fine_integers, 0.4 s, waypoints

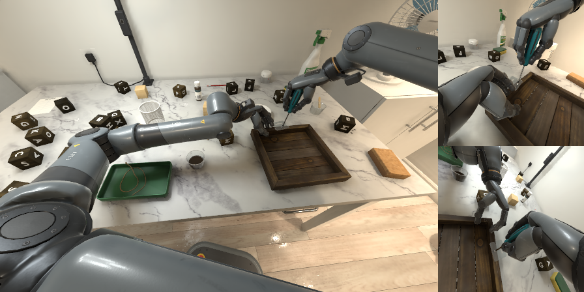R 615 -143 133, 0 -2 -100, 32 95 -2, 1, tips 25 36 122, 25 62 126, 6 45 118, -14 43 56. L 561 -73 66, -14 -71 -69, -98 22 -3, 34, tips 17 -22 124, 26 -72 125, 6 -72 124, -15 -72 121. Base. Head 13 50. Camera 122 17 442, 63 14 -76, 22 -98 0
61499,-14260,13329,-5171,-30984,290,81,2472,3632,12201,2484,6203,12554,560,4523,11845,-1360,4320,5623,56087,-7319,6565,15142,-19141,6826,3406,1672,-2156,12353,2583,-7216,12451,560,-7208,12448,-1485,-7235,12132,0,0,0,2193,8664

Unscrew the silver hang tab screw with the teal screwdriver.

62041,-13934,12729,7172,-30512,139,141,2111,5110,11677,2285,4413,11859,560,4682,11952,-1349,4324,5615,56200,-7434,5365,15186,-18847,6524,3430,1698,-2085,12373,2601,-7211,12454,560,-7279,12454,-1492,-7606,12179,2,16,0,2133,8664
